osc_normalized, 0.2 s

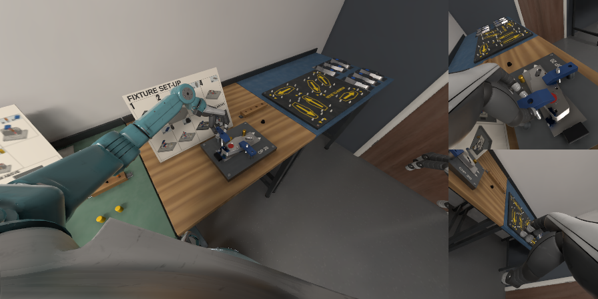R 397 -420 238, 36 -19 -91, 85 46 25, 77, tips 16 1 124, 24 93 125, 7 93 126. L 565 155 105, -22 -27 -94, -79 62 1, 12, tips 16 -28 124, 16 -65 125, 6 -45 63. Base. Camera 112 20 574, 60 16 -78, 26 -97 0

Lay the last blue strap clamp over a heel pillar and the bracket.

[0.000, 0.000, 0.000, 0.000, 0.000, 0.000, -0.60, 0.000, 0.000, 0.000, 0.000, 0.000, 0.000, 0.000, 0.000, 0.000, -0.007, -0.003, -0.047, -0.001, 0.001, -0.044, 1.00, 0.000, 0.000, 0.000, 0.000, 0.000, 0.000, 0.000, 0.000, 0.000, 0.000, 0.000, 0.000]
